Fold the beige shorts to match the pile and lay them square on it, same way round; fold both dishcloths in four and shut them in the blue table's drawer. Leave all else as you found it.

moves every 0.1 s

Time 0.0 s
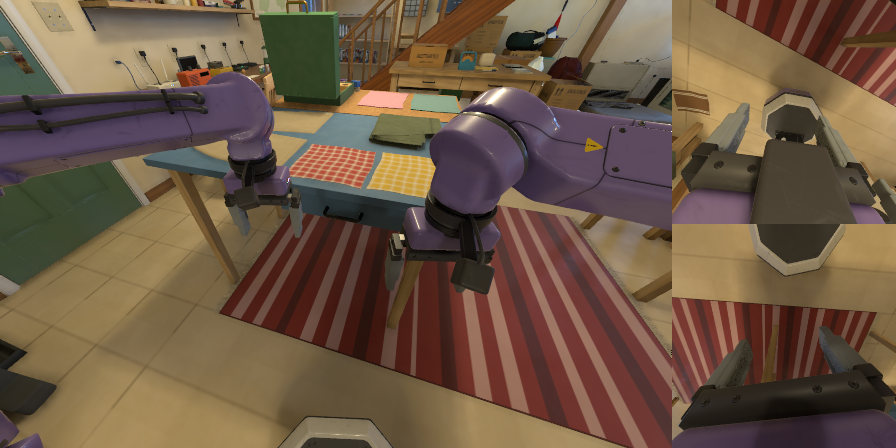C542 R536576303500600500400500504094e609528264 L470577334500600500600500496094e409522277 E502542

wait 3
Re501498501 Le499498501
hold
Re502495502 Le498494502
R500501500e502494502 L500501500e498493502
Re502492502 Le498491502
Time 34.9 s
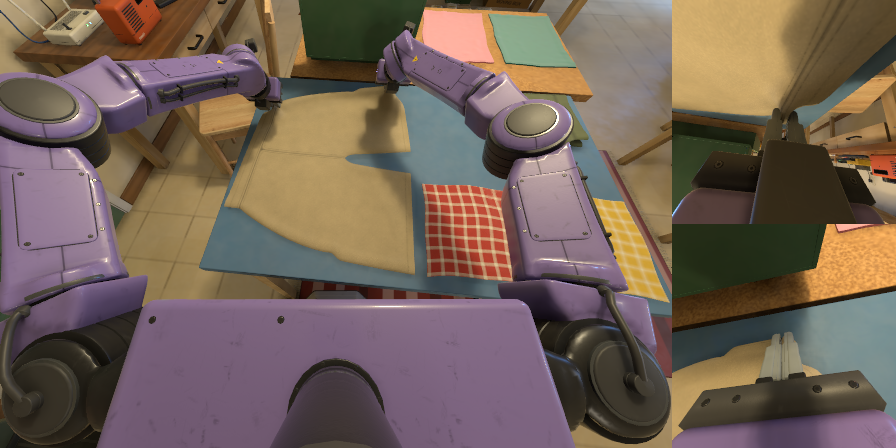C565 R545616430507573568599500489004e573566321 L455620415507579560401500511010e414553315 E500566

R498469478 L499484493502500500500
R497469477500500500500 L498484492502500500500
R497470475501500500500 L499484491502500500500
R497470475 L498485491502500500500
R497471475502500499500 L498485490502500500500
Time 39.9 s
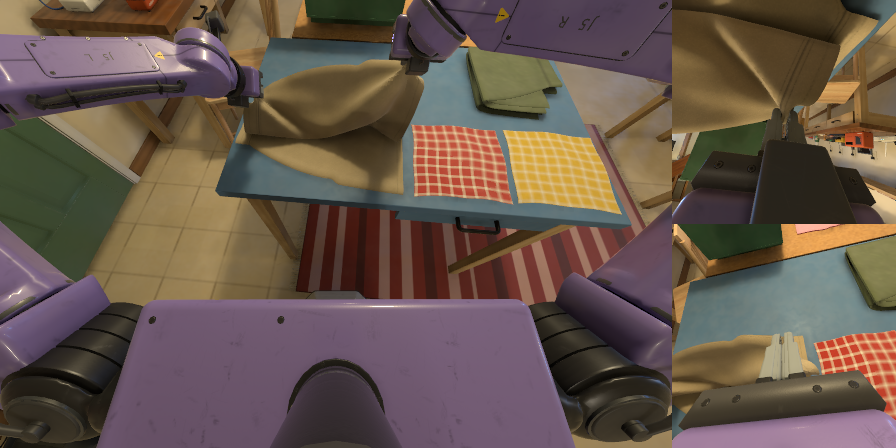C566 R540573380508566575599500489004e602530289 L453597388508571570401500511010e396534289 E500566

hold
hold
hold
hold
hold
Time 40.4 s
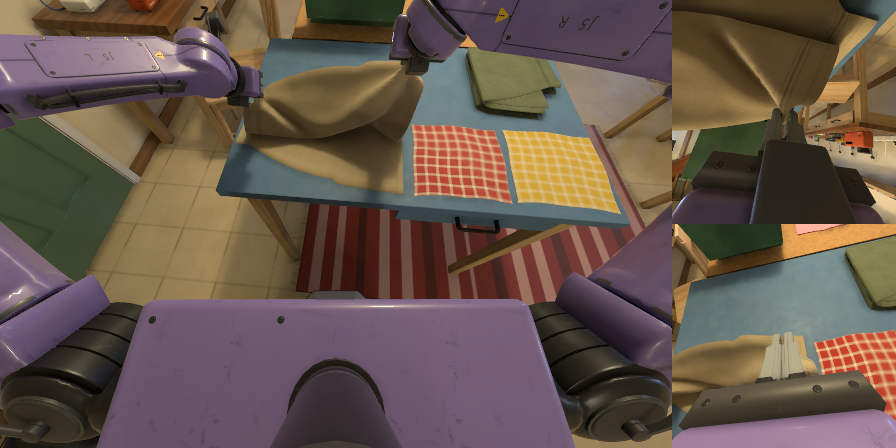C566 R540573380508566575599500489004e602530289 L453597388508570571401500511010e396534289 E500566

hold
hold
hold
hold
hold
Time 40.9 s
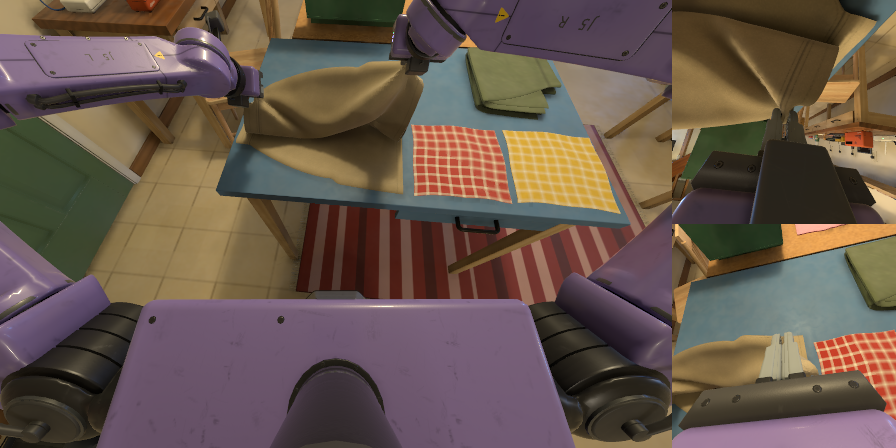C566 R540573380508566575599500489004e602530289 L453597388508570571401500511010e396534289 E500566

hold
hold
hold
hold
hold
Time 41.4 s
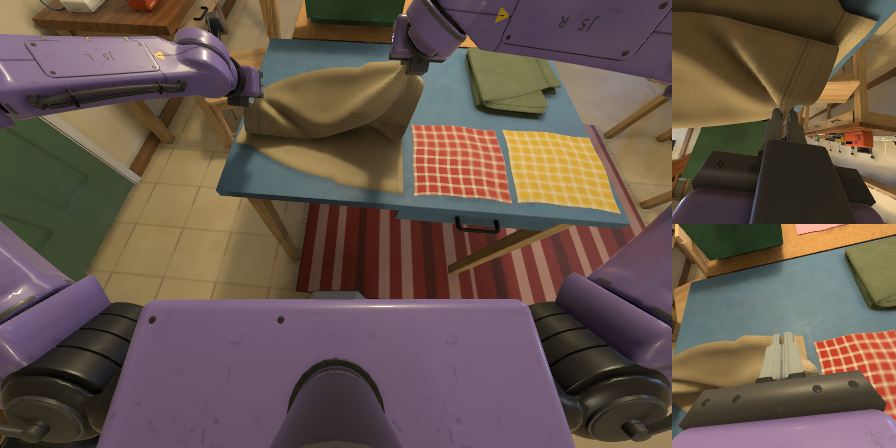C566 R540573380508566575599500489004e602530289 L453597388508570571401500511010e396534289 E500566

hold
hold
hold
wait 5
Le491515503
Le484529505
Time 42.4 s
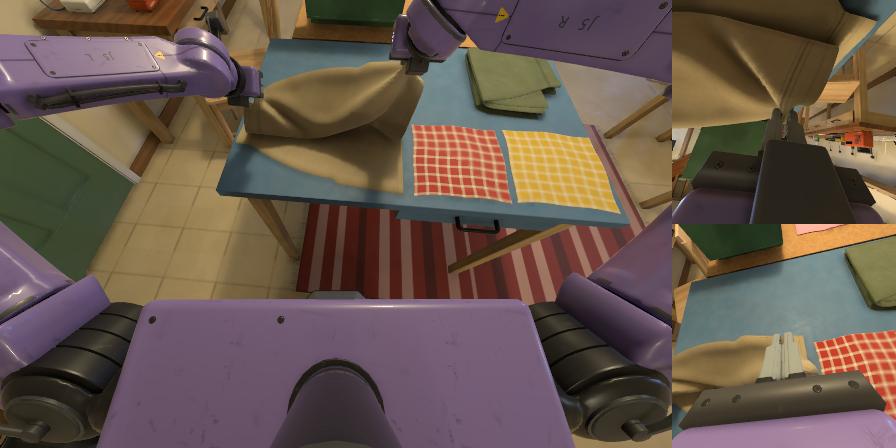C566 R540573380508566575599500489004e602530289 L453597388508570571401500511010e395534289 E500566

L500500500e480539506
Le482541506
Le485540505
Le488539505
Le491539505
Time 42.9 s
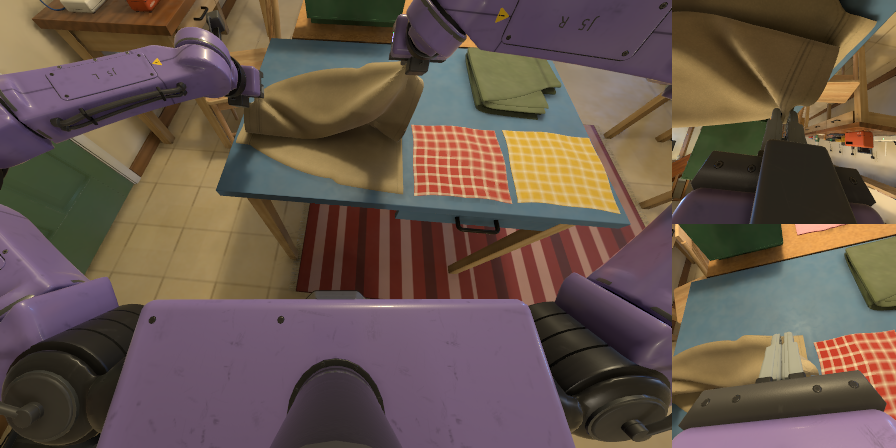C566 R540573380508566575599500489004e602530289 L453597388508571570401500511010e388551292 E500566

Le493537504
L499500500e496535504
Le498535504
Le499537504
Re500498499 Le502537504
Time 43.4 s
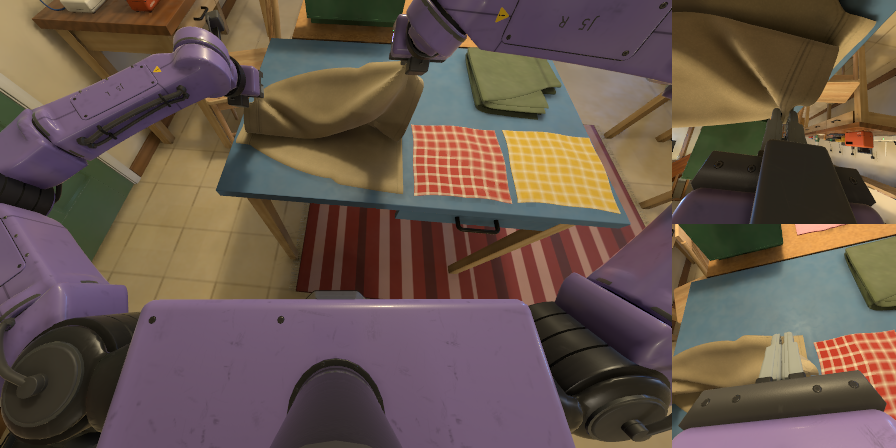C566 R540573380508566575599500489004e602530289 L453597388508571570401500511010e386567294 E500566

Le504536504
Le506535504
R499502497501500500500 L499500501501500500500
R498504494503500500500 L498501501502500500500e501515499
R496509489506500499500 L497502501504500500500e497509495
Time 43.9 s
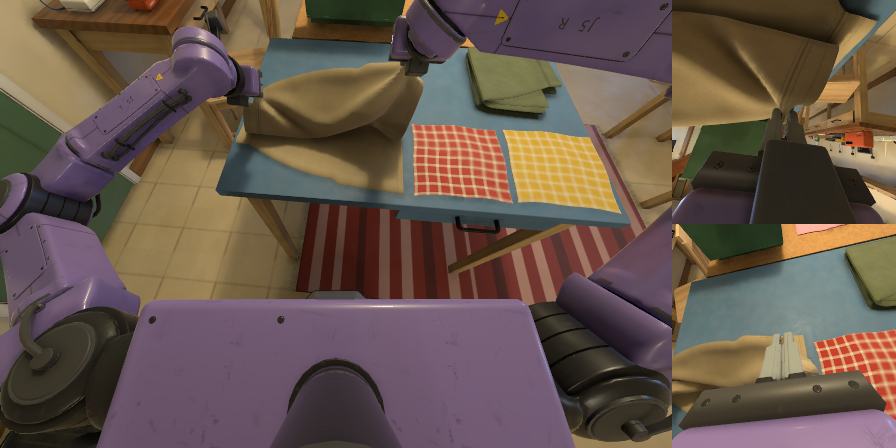C566 R539573379508565575599500489004e602529289 L452597389508570571401500511010e388579295 E500566

R494512486508500499500 L496503500506500500500
R493516483510500499500 L495504501507499499500
R493520481511500499500 L494505501508499499500
R493521480511500499500 L494506502508499499500
R493522480511500499500 L494507501508500499500
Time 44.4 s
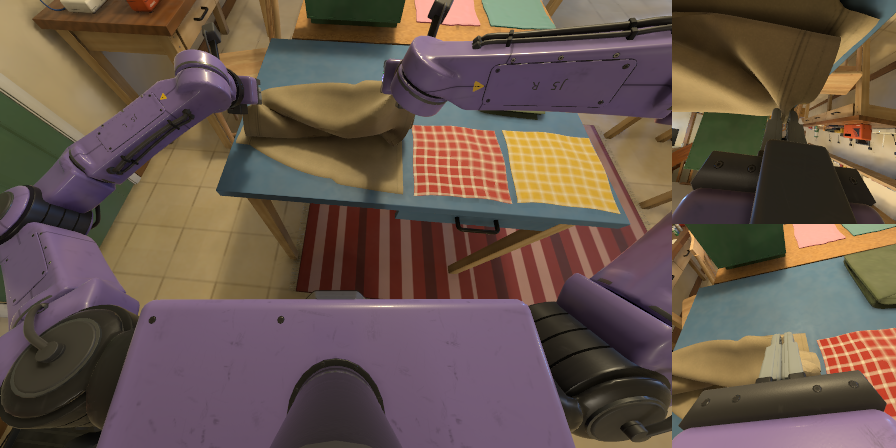C566 R537580374509555583599500489004e603530288 L451599389508564577401500510010e385582291 E500566

R493521481512499499500 L495508501508500499500
R494522481512499498500 L495508501508500499500
R494522482512500498500 L495508501508500499500
R495523482511500499500 L495509501508500500500
R495523482510500499500 L495509500509500500500
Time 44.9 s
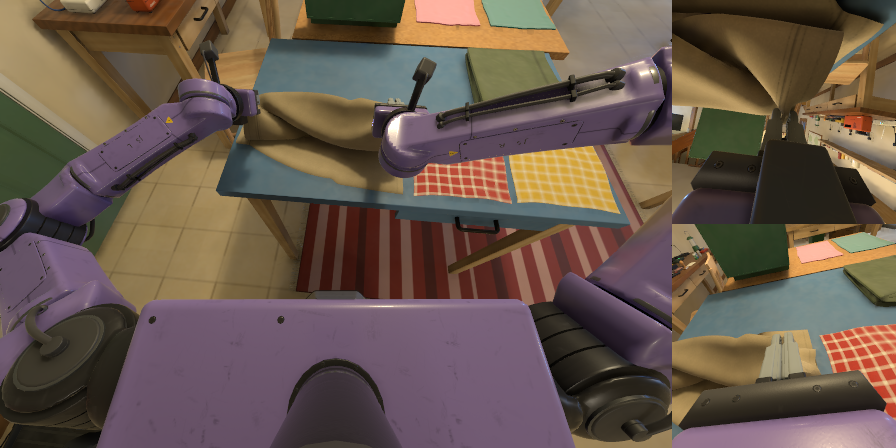C566 R534590365509538592599500490004e599529292 L448603390509553584401500510010e382584287 E500566

R496524482509500499500 L495510500509500499500
R497523483509500499500 L495509500508500499500
R497524484508500499500 L496510500508500499500
R496525484508500499500 L496511500508500499500
R497525484508500500500 L496513499508500499500
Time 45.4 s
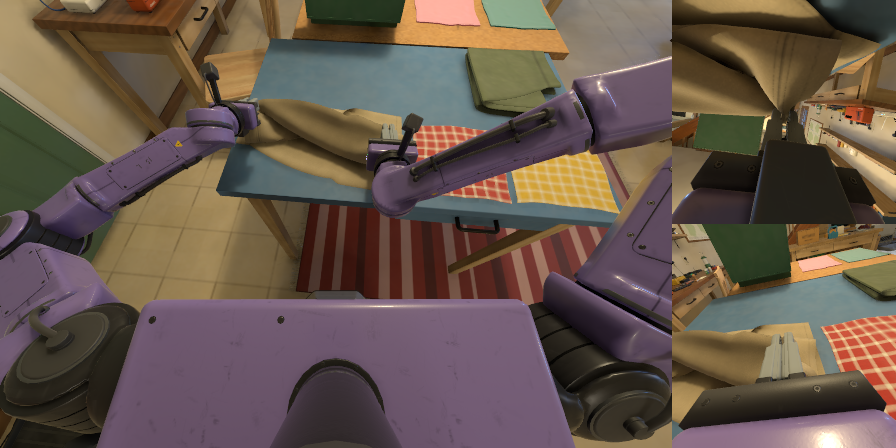C566 R532600358509526596600500490004e589529298 L446607390509542590401500510010e380587283 E500566

R497526484508500500500 L496513499508500499500e498512491
R498525485508500499500 L496513499508500499500
R498525486507500499500 L497513500508499500500
R499522488507501499500 L499512500508500500500
R499519490505501499500 L507509500506502500500e508532492
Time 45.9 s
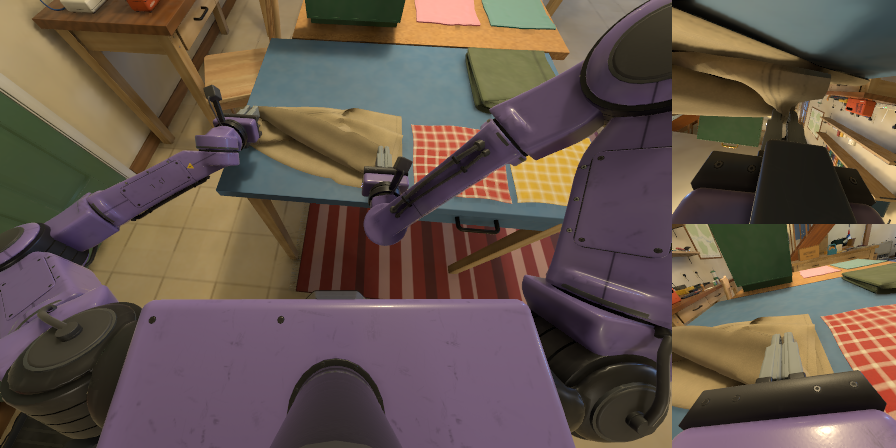C566 R531611351509514599600500491004e572533305 L445613390509532594401500510010e379591279 E500566

R500514492504501499500 L503507500505501499500e516555483
R500508495 L496506499502499499500e517555480
R500504497501500500500 L490504499e511535484
R500501499 L493501500
hold
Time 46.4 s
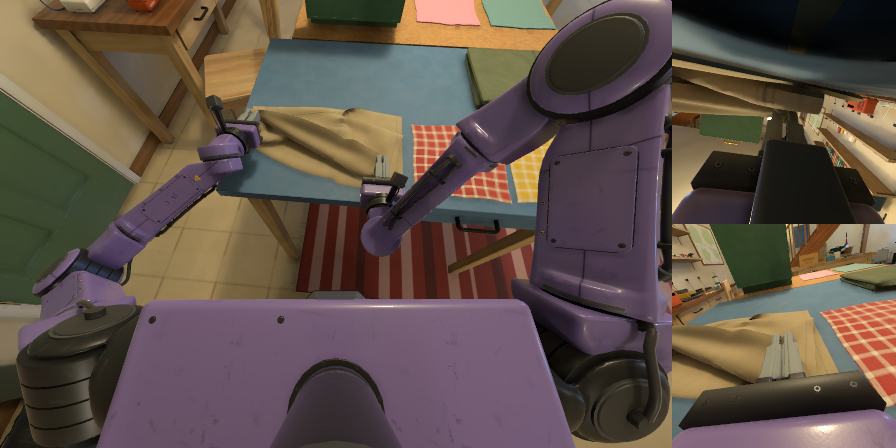C566 R531615349510511599600500490004e564535308 L444615389510528595401500511010e384607274 E500566

hold
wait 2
L500499499
R501499498 L500498498
hold
hold
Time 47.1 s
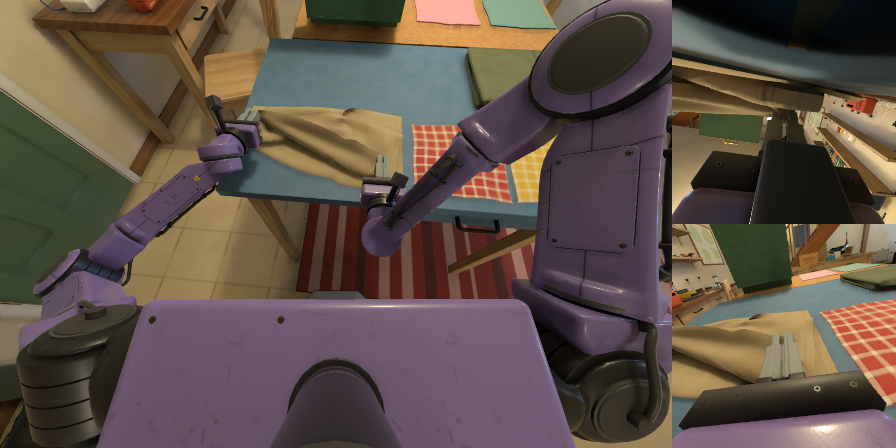C566 R531614349510511599600500490004e565535307 L444614389510528596401500510010e384607274 E500566

L500499499
hold
hold
R501495503 L500497502
R501489506 L500495504e499494505
R502481512 L501491507e498489509
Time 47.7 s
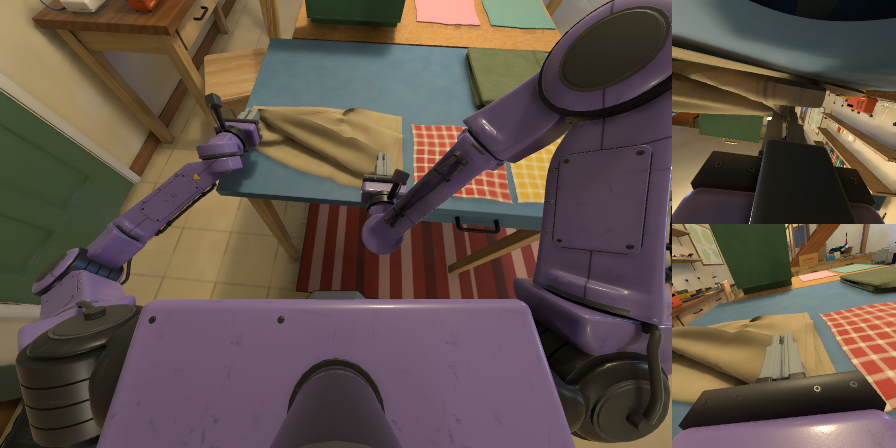C566 R531612350510511599599500490004e566534307 L445613390510528596401500510010e384607274 E500566

R502475516 L501487509e497484512
R502470521 L501485511e498483514
R502467523 L500484513e499482515
R503466526 L501484514e500483515
R503466527 L501483515
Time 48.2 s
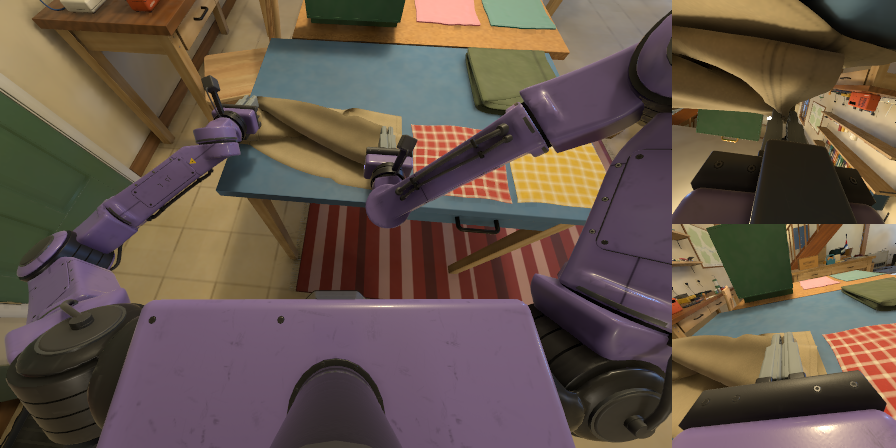C566 R532599359510511599599500490004e579529301 L445607395510528596401500510010e383600280 E500566

R503468528 L501484516
R503469528 L501484516
R503471529 L501486516
R503472530501500500500 L501487516
R503473531502500500500 L502488517501500500500
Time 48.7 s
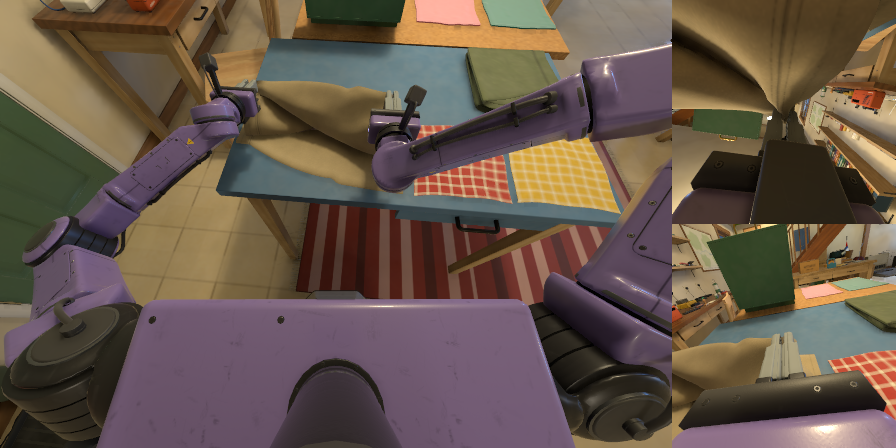C566 R534587372510511599599500490004e589528297 L446601402510528596401500510010e386597286 E500566

R503474532504500500500 L501488518
R503475533504500500500 L501488518502500500500
R503476534505500499500 L501488518
R504478535505500499500 L502489519e512501512
R504479535505499499500 L502490519501499500500e513501513
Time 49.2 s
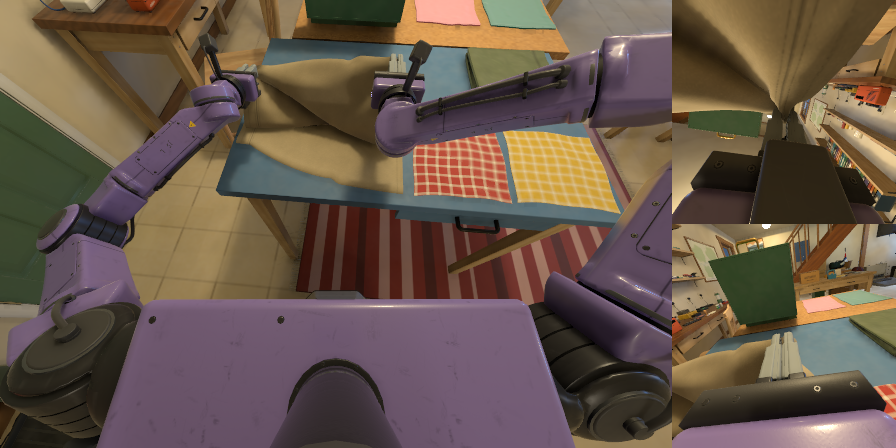C566 R535577387511504599599500489004e591529297 L446596410510526596401500510010e390596291 E500566

R503480537505499500500 L502491520502499500500e513500513
R503480537505499500500 L501491520e512498513
R503482536504500500500 L502492519
R503484533504500499500 L502493517501500500500
R503489527 L501495514
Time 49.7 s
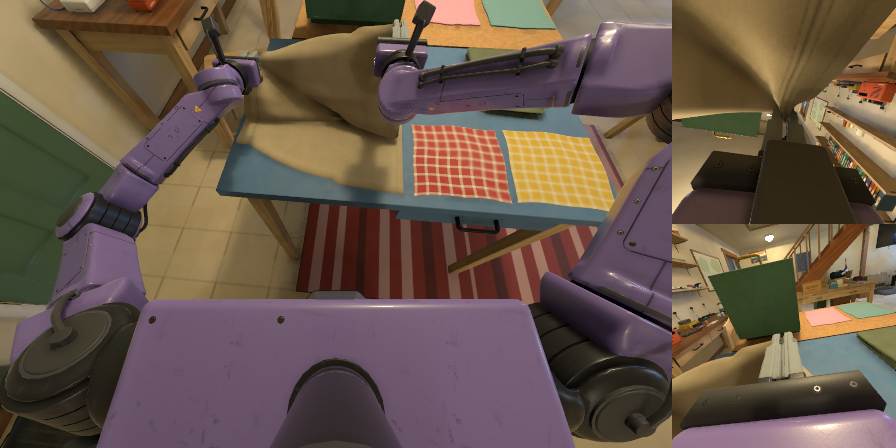C566 R537569402511498599599500489004e590532299 L447593418509525597400500510010e395595296 E500566

R502492520503500500500 L501496511
R501495511
hold
L500499500
R500500500
